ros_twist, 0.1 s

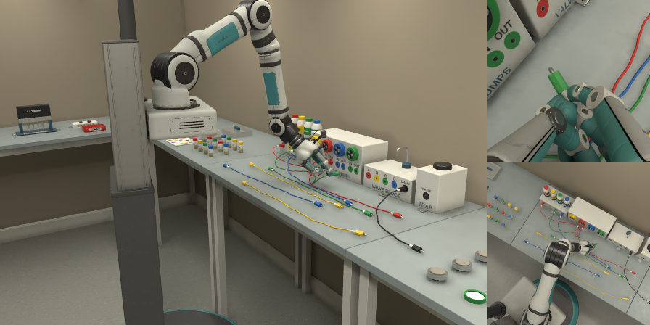R 609 66 53, 59 -41 -70, -78 -4 -63, 19, tips 0 30 93, 10 -3 148, -4 -8 130, 7 -12 112, -9 -3 148. Base. Camera -125 -1477 578, 25 93 -27, 96 -27 -3

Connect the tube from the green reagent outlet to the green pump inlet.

twist: {linear: {x: 0.038, y: 0.032, z: 0.007}, angular: {x: 0.02, y: 0.08, z: 0.51}}
gripper: {position: 0.024}
thumb: {thumb_x: 0.000, thumb_y: 0.000, thumb_z: 0.000}
index: {index_x: 0.000, index_y: 0.000, index_z: 0.000}
middle: {middle_x: 0.000, middle_y: 0.000, middle_z: 0.000}
ring: {ring_x: 0.000, ring_y: 0.000, ring_z: 0.000}
little: {little_x: 0.000, little_y: 0.000, little_z: 0.000}
cmd_vel: {linear: {x: 0.000, y: 0.000}, angular: {z: 0.00}}
